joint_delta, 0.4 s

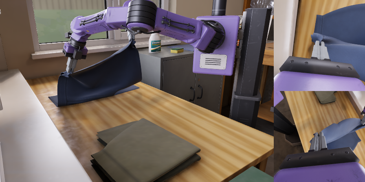R joints 93 23 106 81 94 101 -105, 474 50 1071, -32 60 -73, 73 65 22, 4. L joints 118 49 55 80 79 69 -25, 665 342 953, 42 2 -91, -51 -82 -25, 4. Torso joints 686. Base. Camera -7 1149 1188, 36 -87 -33, -93 -38 -2

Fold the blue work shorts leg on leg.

R500427506465488512487501 L569617455596439528524496 B510500456
